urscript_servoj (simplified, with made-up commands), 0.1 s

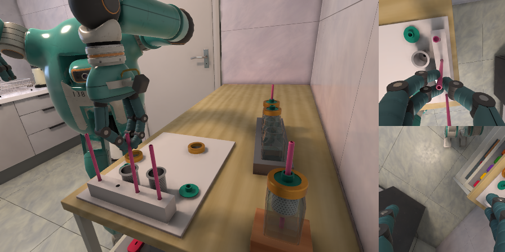R joints 132 75 -99 115 120 -84 -29, 395 -193 302, 0 0 -100, 0 100 0, 126, tips 0 -75 146, 12 74 147, -12 74 147. L joints 96 38 -66 60 -93 94 -9, 601 133 168, 0 0 -100, 63 -78 0, 0, tips 0 6 145, 12 -11 147, -12 -4 145. Torso joints 468. Base. Camera 981 178 337, -90 20 -38, 25 96 -8
right: servoj([2.3085, 1.3092, -1.7352, 2.0025, 2.0926, -1.4589, -0.5081])
right: rq_move(0)
right: set_thumb([0.000, -0.075, 0.146])
right: set_index([0.012, 0.074, 0.147])
right: set_middle([-0.012, 0.074, 0.147])
left: servoj([1.6673, 0.6616, -1.1519, 1.0477, -1.6315, 1.6492, -0.1640])
left: rq_move(255)
left: set_thumb([0.000, 0.006, 0.145])
left: set_index([0.012, -0.011, 0.147])
left: set_middle([-0.012, -0.004, 0.145])
set_torso([0.468])
set_base([0.000, 0.000, 0.0000])

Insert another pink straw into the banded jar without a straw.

left: servoj([1.7295, 0.6891, -1.1311, 1.0467, -1.5978, 1.7182, -0.1646])
left: set_thumb([0.000, 0.001, 0.143])
left: set_index([0.012, -0.004, 0.144])
left: set_middle([-0.012, -0.002, 0.144])
